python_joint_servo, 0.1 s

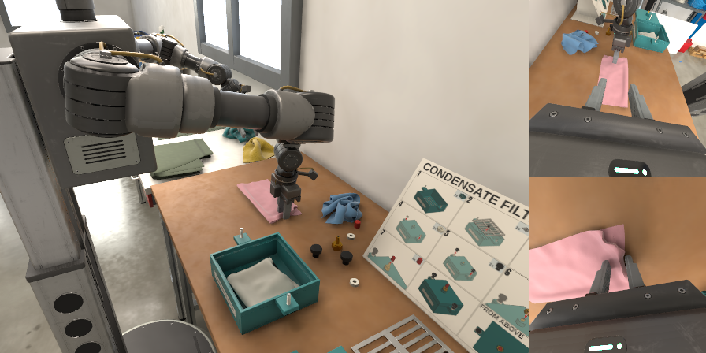R joints 78 2 -113 77 -60 -6 -16, 500 -26 834, 0 7 -100, 1 -100 -7, 27. L joints 76 60 -99 97 -30 38 46, 497 240 1009, -1 -87 -50, -100 1 0, 40. Torso joints 831. Base. Camera 81 -813 1454, 36 80 -48, 91 -41 0
right.servo_j([1.354, 0.039, -1.977, 1.337, -1.051, -0.097, -0.272])
right.gripper.move(0.027)
left.servo_j([1.323, 1.039, -1.733, 1.688, -0.525, 0.664, 0.809])
left.gripper.move(0.040)
torso.move(0.831)
base.move(0.000, 0.000, 0.000)

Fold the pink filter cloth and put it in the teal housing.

right.servo_j([1.346, 0.047, -1.972, 1.341, -1.029, -0.102, -0.282])
right.gripper.move(0.024)
left.servo_j([1.323, 1.038, -1.733, 1.684, -0.525, 0.668, 0.808])
